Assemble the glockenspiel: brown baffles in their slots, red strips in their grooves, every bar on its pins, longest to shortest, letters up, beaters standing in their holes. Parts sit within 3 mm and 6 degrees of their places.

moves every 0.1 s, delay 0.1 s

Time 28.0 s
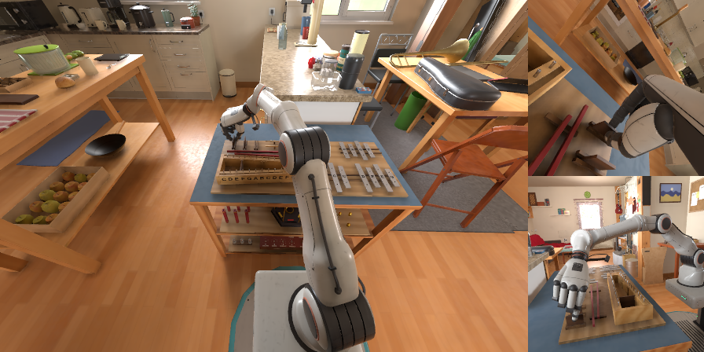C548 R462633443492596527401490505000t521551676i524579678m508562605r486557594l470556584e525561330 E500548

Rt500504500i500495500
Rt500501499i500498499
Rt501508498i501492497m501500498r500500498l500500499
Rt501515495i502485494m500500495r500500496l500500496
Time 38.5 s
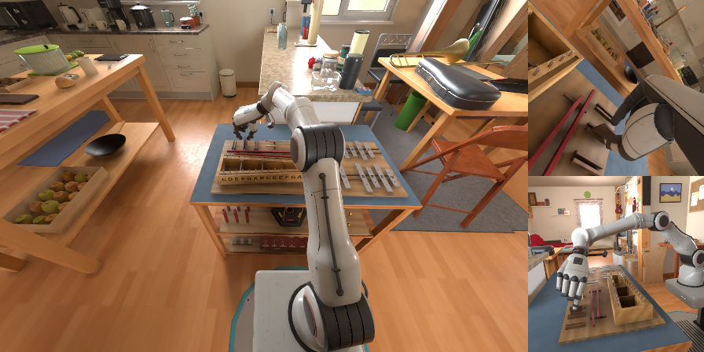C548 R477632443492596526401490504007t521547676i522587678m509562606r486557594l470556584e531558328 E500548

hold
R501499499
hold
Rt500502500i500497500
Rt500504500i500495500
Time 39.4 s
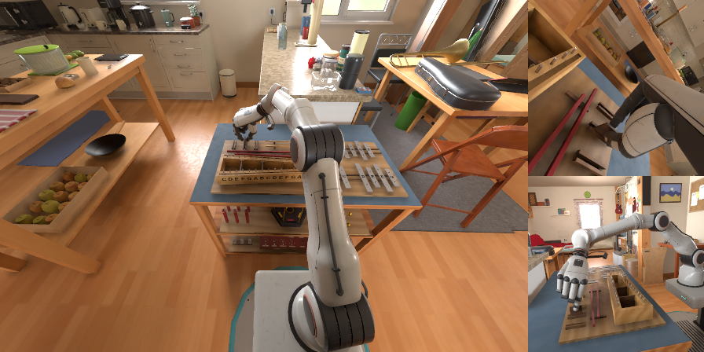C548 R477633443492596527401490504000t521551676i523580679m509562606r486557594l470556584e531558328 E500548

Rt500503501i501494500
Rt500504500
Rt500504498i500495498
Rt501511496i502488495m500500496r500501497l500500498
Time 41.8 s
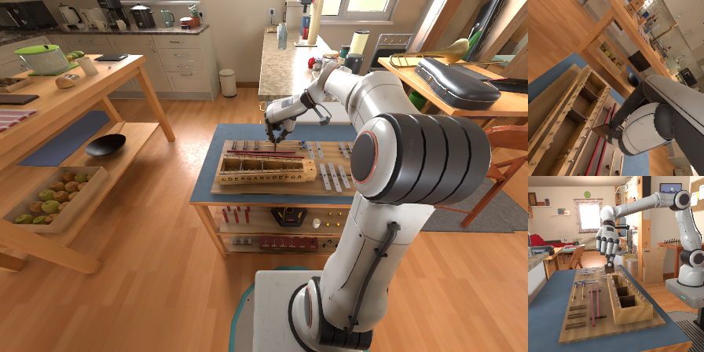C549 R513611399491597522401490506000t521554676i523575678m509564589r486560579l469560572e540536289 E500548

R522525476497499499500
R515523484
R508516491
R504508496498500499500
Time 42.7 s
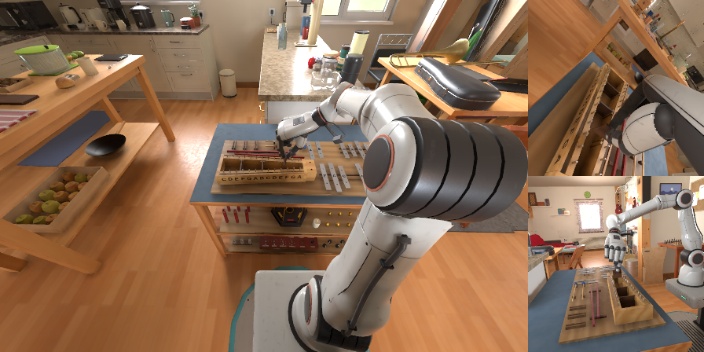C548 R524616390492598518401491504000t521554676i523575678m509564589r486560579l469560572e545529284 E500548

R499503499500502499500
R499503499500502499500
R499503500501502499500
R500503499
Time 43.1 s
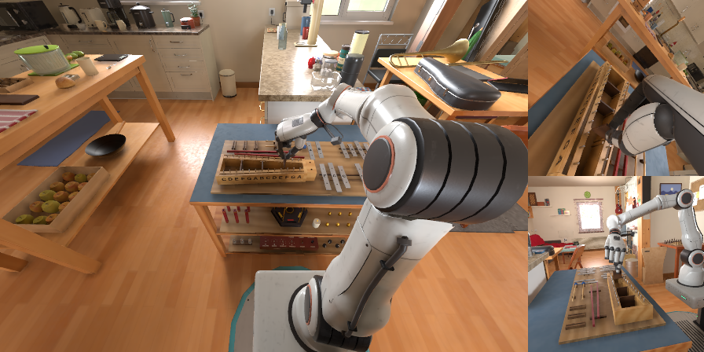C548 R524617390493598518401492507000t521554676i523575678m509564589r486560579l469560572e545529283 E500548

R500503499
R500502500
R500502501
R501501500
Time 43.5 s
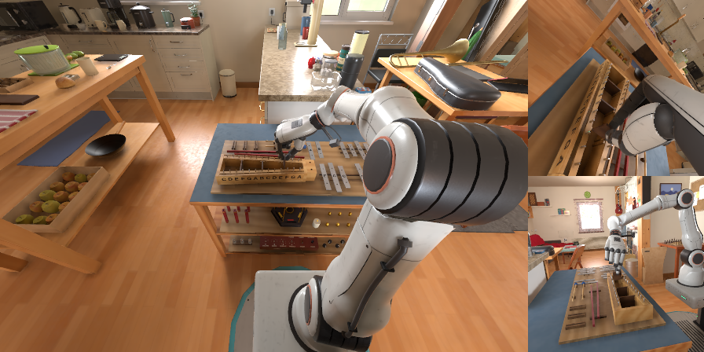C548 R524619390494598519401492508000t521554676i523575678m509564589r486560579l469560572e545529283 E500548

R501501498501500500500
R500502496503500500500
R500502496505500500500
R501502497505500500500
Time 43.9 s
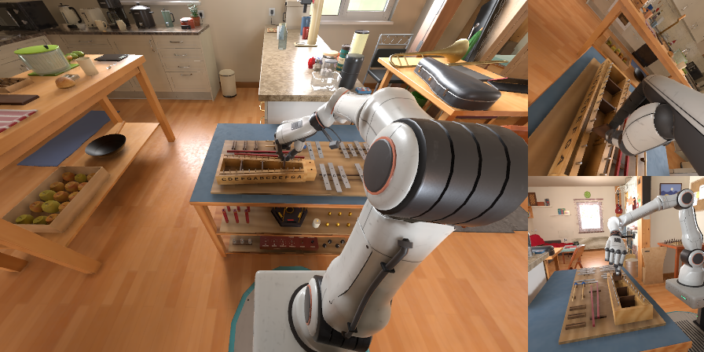C548 R524620390494598521401492508000t521554676i523575678m509564589r486560579l469560572e545529282 E500548

R501502497504500500500
R500503497
R500504498501500500500
R500505499
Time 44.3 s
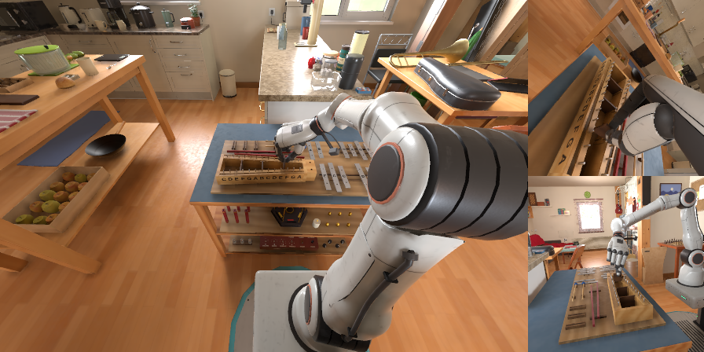C549 R521627389494596526401492508000t521554676i523575678m509564589r486560579l469560572e541533279 E500548

R500505500
R501504500
R501504499
R500505499
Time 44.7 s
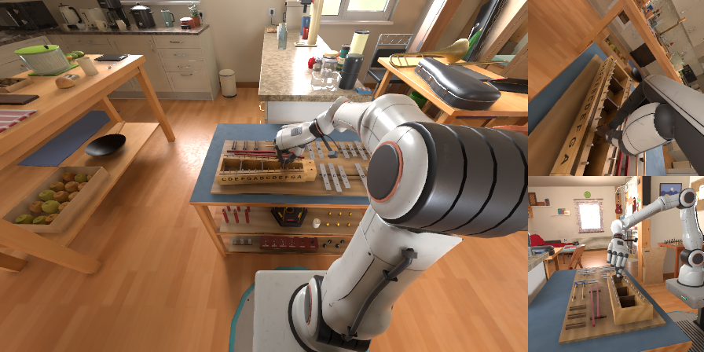C548 R524623389494596526401492507000t521554676i523575678m509564589r486560579l469560572e544528280 E500548

R500505499
R500505499
R500505499
R500505499
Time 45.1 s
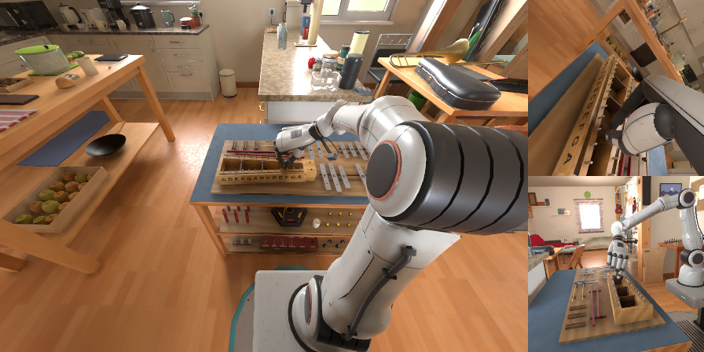C548 R524626389494596526401492507000t521554676i523575678m509564589r486560579l469560572e544528281 E500548

R501504499
R501504499
R500505499
R500505499
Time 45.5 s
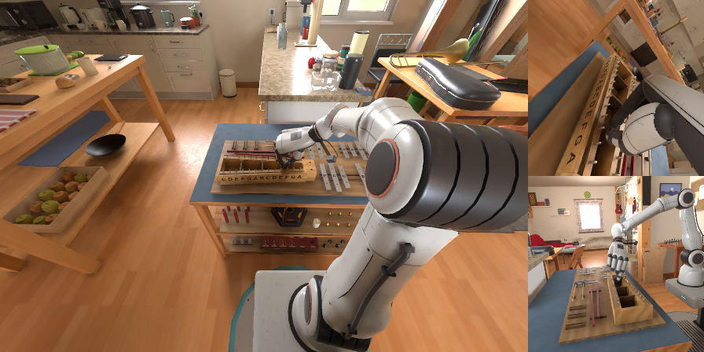C548 R524628389494596526401492507000t521555676i523575678m509564589r486560579l469560572e545528281 E500548

R500504499
R501504499
R501504499
R500503499
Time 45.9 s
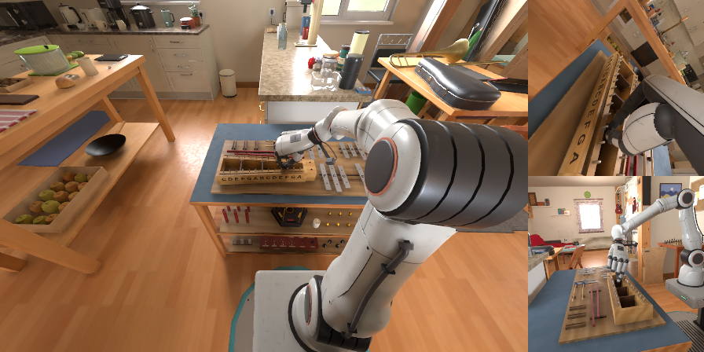C548 R524630389494596526401492507000t521555676i523575678m509564589r486560579l469560572e545529282 E500548

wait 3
Rt502509497i502491497
Rt501500500i500499500
Rt500499500i500501500
Rt500498500i500501500
Rt500498500i500502500
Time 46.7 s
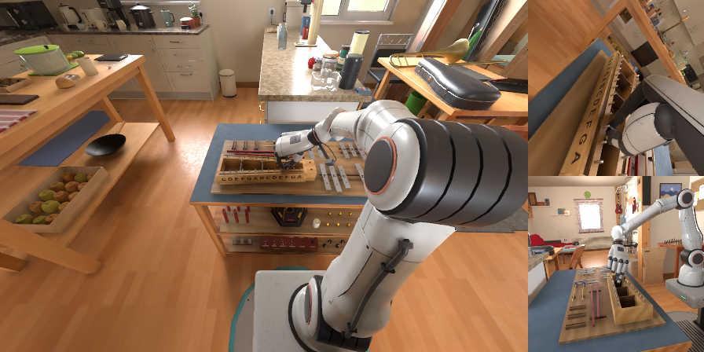C548 R524631389494596526401492507000t521553676i523576679m509564589r486560579l469560572e545529283 E500548

Rt500498500i499502500
Rt500493500i498511499m500499506r500500504l501498504
Ri499509499r500498505l500498504
Rt500497500i499507500m500498511r500498510l501497508
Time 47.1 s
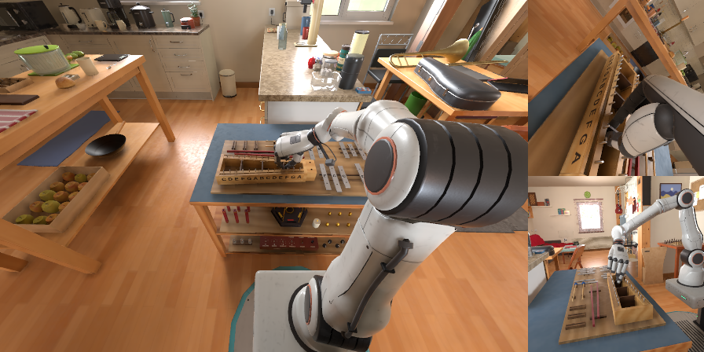C548 R524631389494596526401492507000t521550676i523579678m509563590r486560580l469559573e545529283 E500548

Rm500500506l500499505
R501497500m499502505r500499506l500500504
R501493500m499500503r500500503l500500502
R500484499m500500503r500500503l501500502
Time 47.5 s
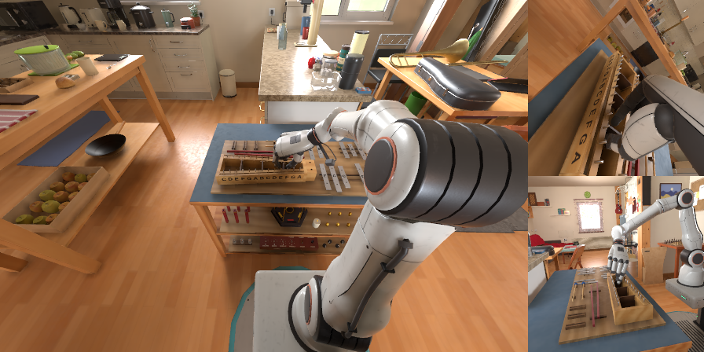C548 R524631389494596526401492507007t521546676i522587678m509563600r486558590l469557580e545529283 E500548

R500474499m500500503l501500502
R500471499m500500503l501500502
R500475499
R500484500l500499501
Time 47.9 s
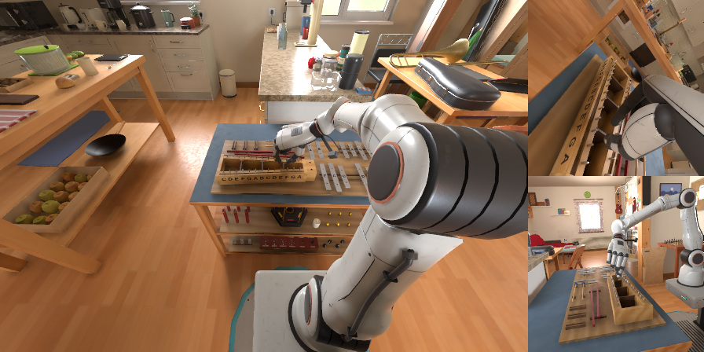C549 R521627389494596527401492508007t521547676i522587678m509563604r486558593l469557583e541533278 E500548

R500493500l500499501
R501499500500500500500r500500501
hold
hold
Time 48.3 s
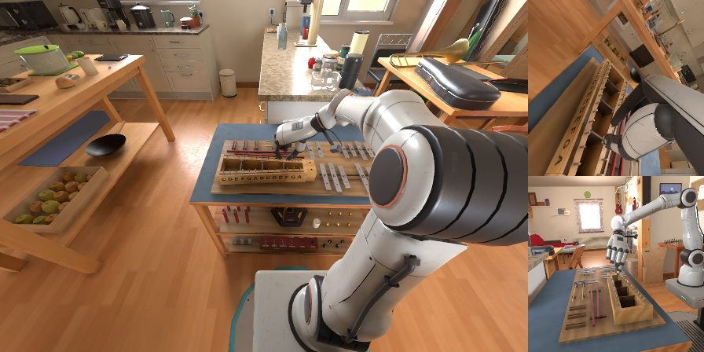C549 R521623389494596527401492508006t521547676i522587678m509562605r486557594l469556584e541533277 E500548

hold
Ri500501500
Rt500493502i499509502
Rt500475504i498529504
R500499499t500454502i498546501
Rt501450498i500548496
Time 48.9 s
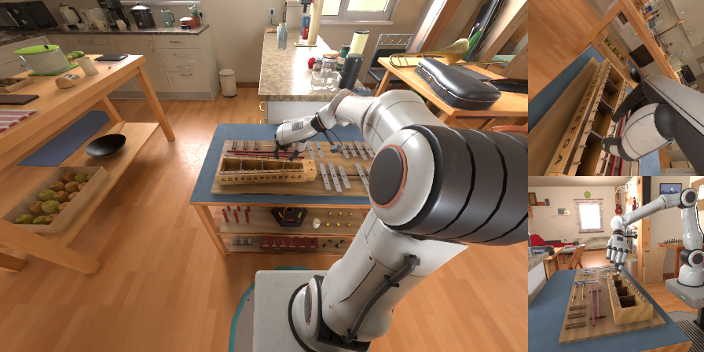C548 R524618389494596527401492507032t521531680i521606682m509562605r486557594l469556584e544528278 E500548

Rt501463495i501533494
hold
Rt500493498
hold
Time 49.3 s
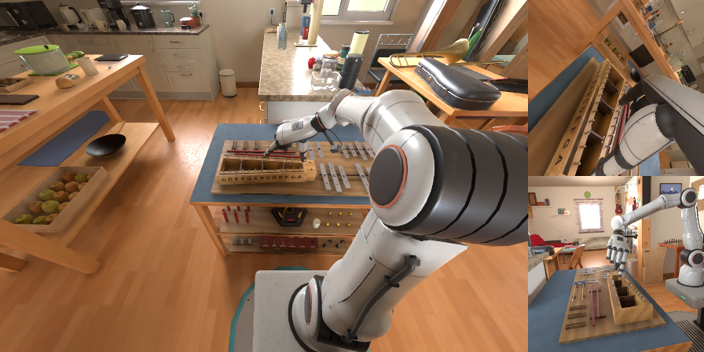C549 R521623389494596527401492508098t522486676i521648676m509562605r486557594l469556584e541533277 E500548

Rt500506501i500498501
R499500501500502500500t500512501i500492502
R497501503499504499500t500515501i500489502
R496501504499506498500t500512500i500489500
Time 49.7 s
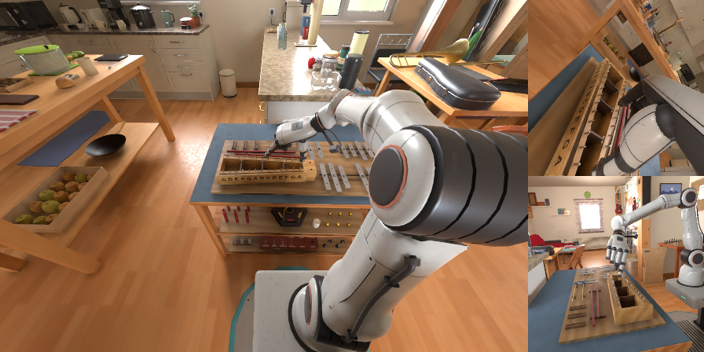C549 R521623389495596526401492510085t522494677i521640679m509562605r486557594l469556584e541533277 E500548

R494501506499508499500t500512500i500495498
R493501507498510499500t499512500
R493502508498511498500t500513500i500495499
R492501508498511498500t500511500i500490500
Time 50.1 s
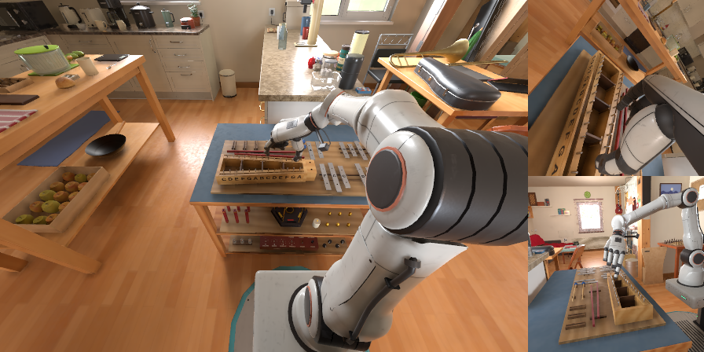C549 R519624392501597523403495523065t521510677i521631678m509562605r486557594l469556584e540533277 E500548

R492501509498512498500t500509498i500487500
R492502509498512498500t500508493i500488500
R493502509498512499500t500509486i500488493
R493501509498511499500t500507487i500488485
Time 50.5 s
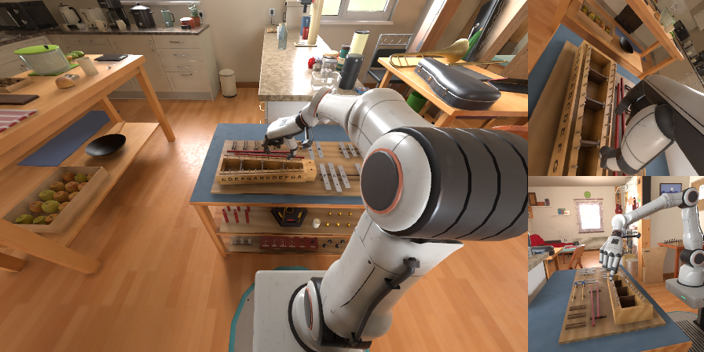C548 R518620397507598518408500540044t522523672i521616678m509562605r486557594l469556584e542528278 E500548

R492501509498511499500t500503492i502488480
R492502509498512499500t502506491i502490486
R493502510498512499500t502511493i502490494
R493501510497511499500t502512494i501490499
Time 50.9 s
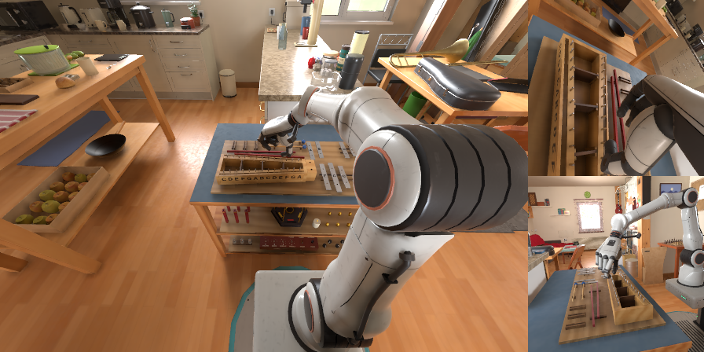C548 R515621401511599511417503556028t523531658i523599657m509562605r486557594l469556584e541528280 E500548

R493502509497511499500i502488500
R493502509498511499500i501493500
R493502509498511500500t500502500i500494500
R493501509497511500500t500507500i500496499
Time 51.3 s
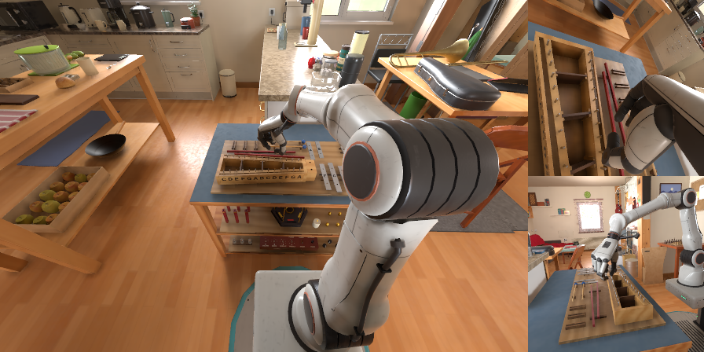C548 R512623405514599504428508569012t524541654i525588657m509562605r486557594l469556584e539529284 E500548

R493501510497511500500t500499500r500500499
R494502509498511500500t501506497i502490496m500500497r500500497l501500498
R494502509498512500500t500502500i500499500m500500501r500499500l501500500
R493502509497512500500t500504501m500500501r500500501
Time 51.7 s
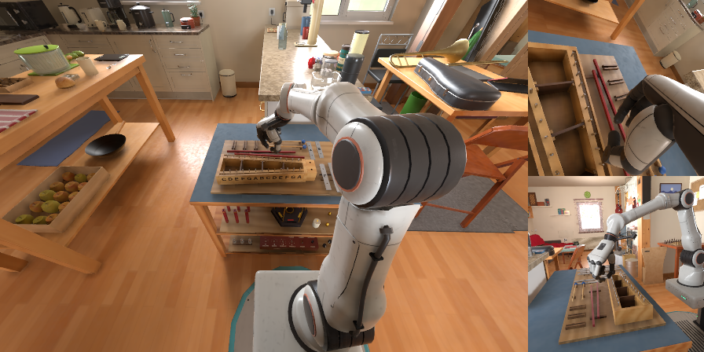C548 R509624409514599496441511580004t525546653i526580655m509562603r486557592l470556583e537530289 E500548

R494502509497511500500t500500501i500502501
R494502510497511500500t501506497i501494497m500500497r500501497l500500498
R494501509497511501500t500502500i500501500m500500501r499500500l500500501
R494502509498511501500i499503501m500500501r500500501l500500501
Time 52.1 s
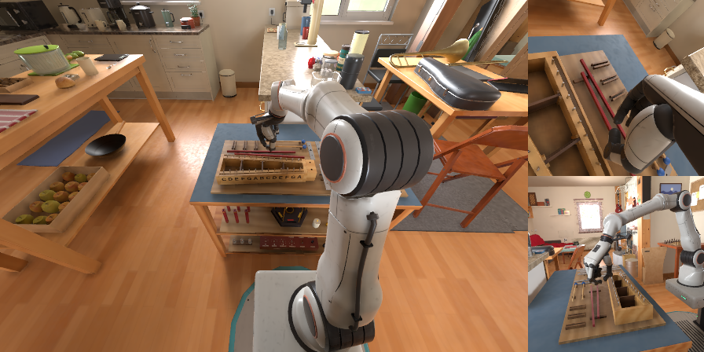C548 R506625413512599488457516589000t525550653i526580654m509562603r486558592l470556583e535533294 E500548

R494502509498511501500
R494502509497511501500
R494502509497511501500
R494502509497512501500
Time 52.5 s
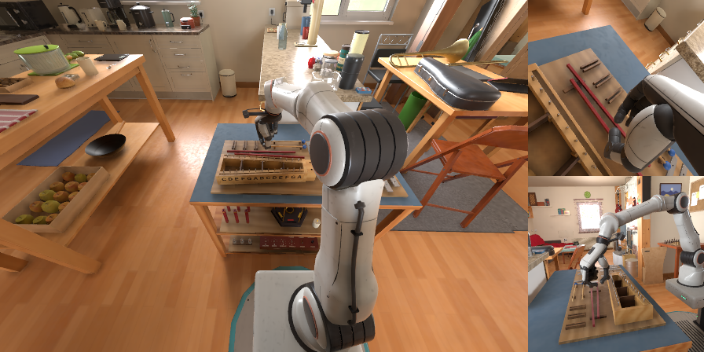C548 R503626417507598481472520594002t525550654i525584656m509562605r486557594l470556585e533535300 E500548

R495502509498512501500
R495502509498511502500
R494502508498511502500
R494503509498511502500
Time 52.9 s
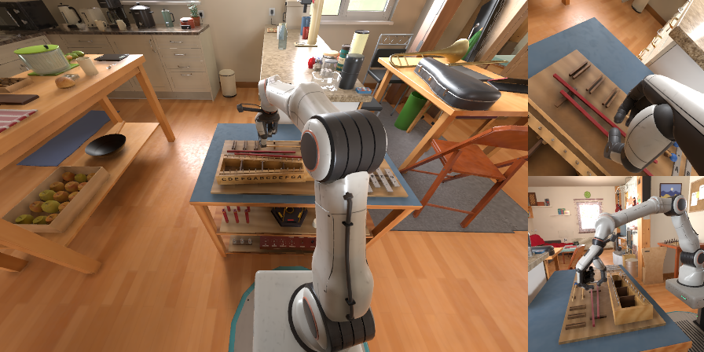C548 R500628421500597476489523597002t525550654i525584656m509562605r486557594l470556585e531538305 E500548

R495504509497511502500
R496508509497511502500
R495513508498510502500
R497517504500506501500
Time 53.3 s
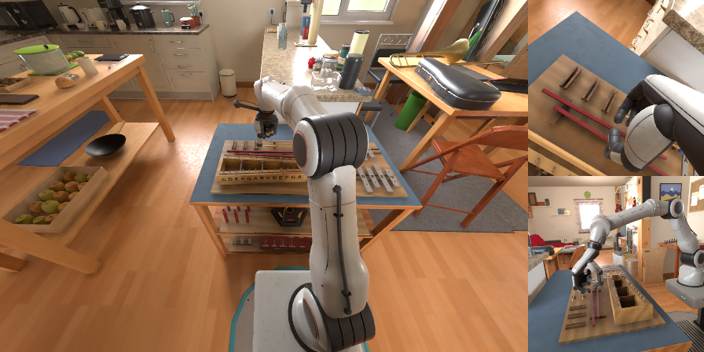C548 R497631425493596473505528596002t525550654i525584656m509562605r486557594l470556585e529542311 E500548

R500519500
R501514499500501500500
R501510499
hold
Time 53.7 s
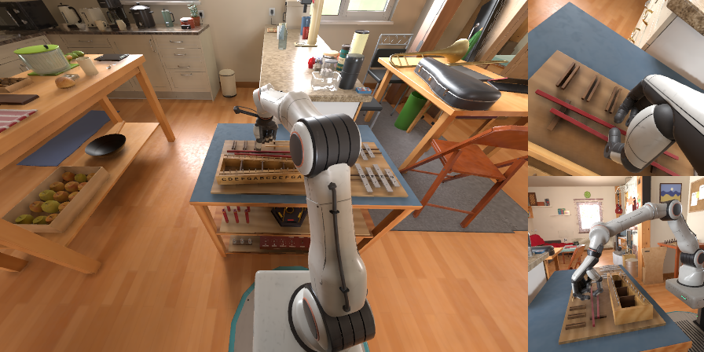C548 R496638426491596472509529595002t525550654i525584656m509562605r486557594l470556585e528544314 E500548

R500501499
hold
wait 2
R501500500
R501502501
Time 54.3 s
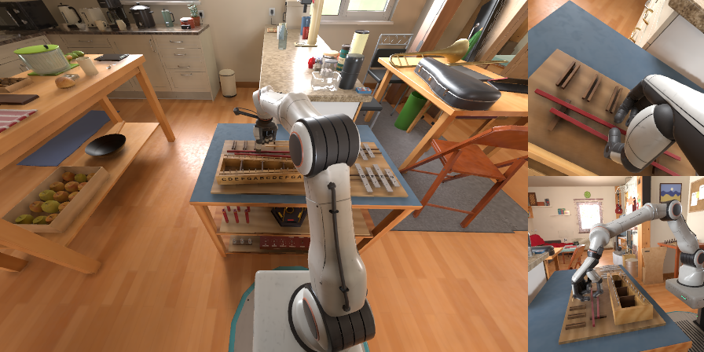C548 R496639426491596472509528595002t525550654i525584656m509562605r486557594l470556585e528545314 E500548

R501503502
R501503501
R501503500
R501504500
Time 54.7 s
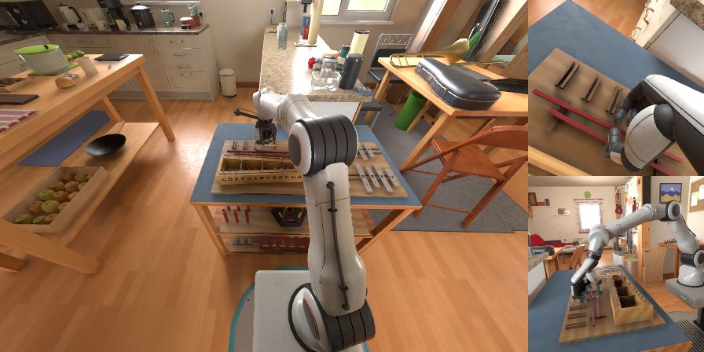C548 R496641427491596472509528595002t525550654i525584656m509562605r486557594l470556585e528546315 E500548

R501504500
R501503499
R501503499
R501503499
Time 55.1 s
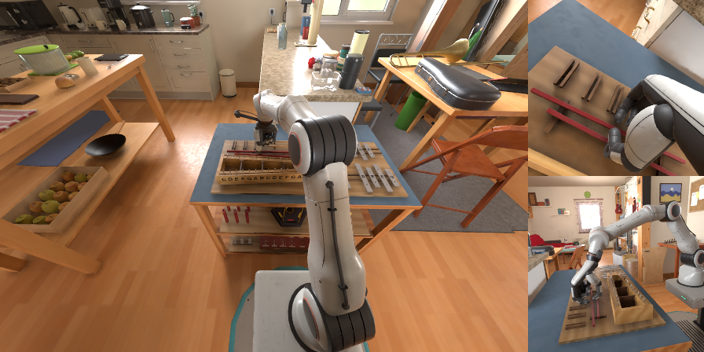C548 R496643427491596472509528595002t525550654i525584656m509562605r486557594l470556585e528546315 E500548

R501502499
hold
hold
Rt500503500i500498500
Rt500505500i501496500
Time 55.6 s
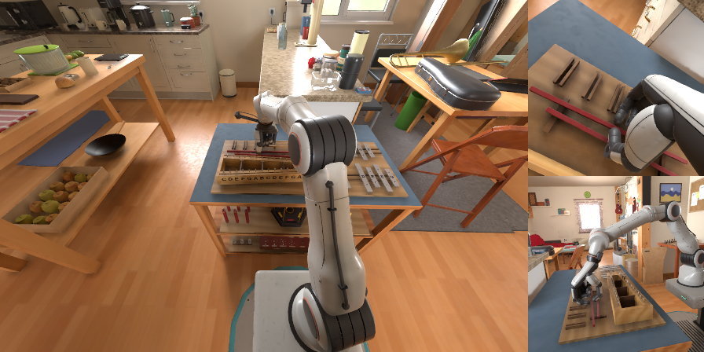C548 R496644427491596472509528595002t525550654i525584656m509562605r486557594l470556585e528546316 E500548

hold
Rt500499500i501495500
Ri500496500
Rt500499500i499500500
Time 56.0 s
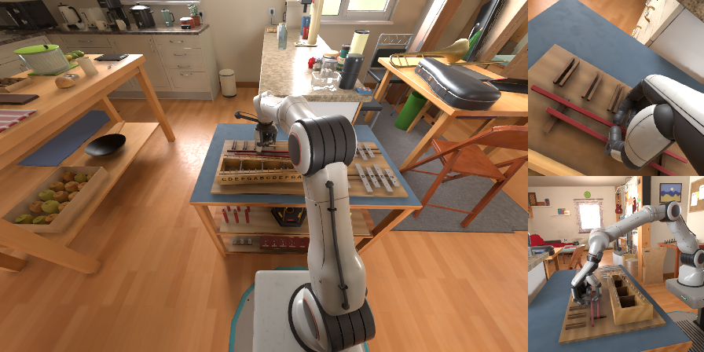C548 R496644427491596473509528595000t525553654i527579657m509562605r486557594l470556585e527546316 E500548

Rt500504499i500499499m500500499r500500498l500500499
Rt501507498i501496498m500499495r500500496l501500496
Rt500505498i500496498r500500496
Rt500503499i500497498m500500495r500500496l501501496
